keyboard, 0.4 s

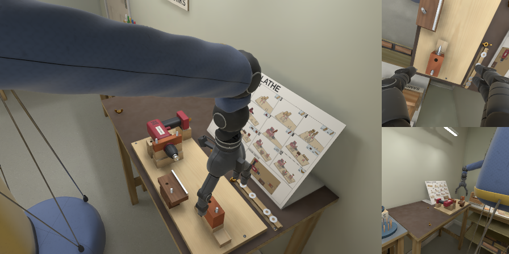R 88 597 461, 1 100 0, 72 -1 70, 135, tips 0 -80 177, 15 78 178, -15 77 178. Base. Camera 749, 0 63 78, 100 0 0

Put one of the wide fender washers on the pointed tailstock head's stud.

> d13 w10 q8 x12 thumb 0 5 0 index 0 -5 0 middle 0 -6 0
